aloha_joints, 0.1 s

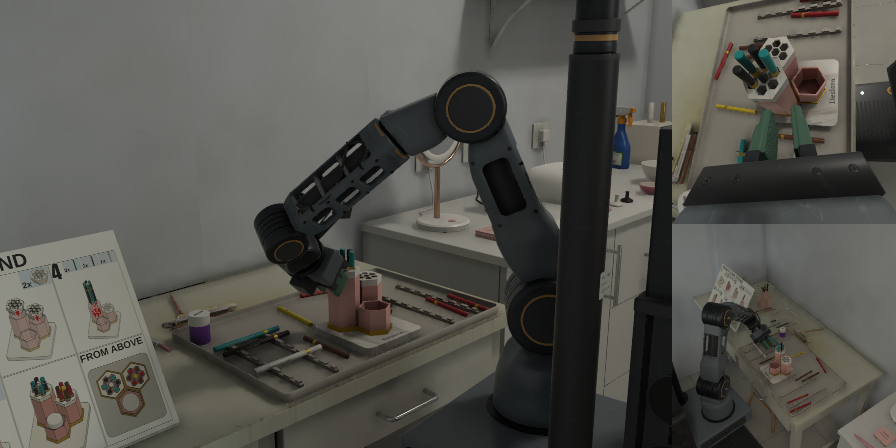R joints -32 15 116 -47 78 141, 421 65 128, 14 -75 -64, -99 -11 -10, 20. Torso joints 333. Base. Camera -386 956 537, 65 -72 -25, -75 -66 -2
[-0.553, 0.254, 2.026, -0.821, 1.359, 2.457, 0.21, 0.333, 0.000, 0.000, 0.000]

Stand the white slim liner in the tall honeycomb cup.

[-0.513, 0.252, 2.009, -0.691, 1.270, 2.420, 0.21, 0.333, 0.000, 0.000, 0.000]
